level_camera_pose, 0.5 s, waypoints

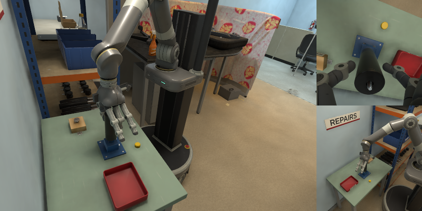R -142 490 617, 4 100 -3, 70 -5 -72, 64, tips 0 -45 170, 30 124 157, 0 42 172, -30 123 158. Camera 639, 6 53 85, 99 -12 0
R464622404504600497570495428064t500500500i500500500m500500500r500500500

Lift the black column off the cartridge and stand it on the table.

R464623404504600497570495428041t500512488m500487488r500502498
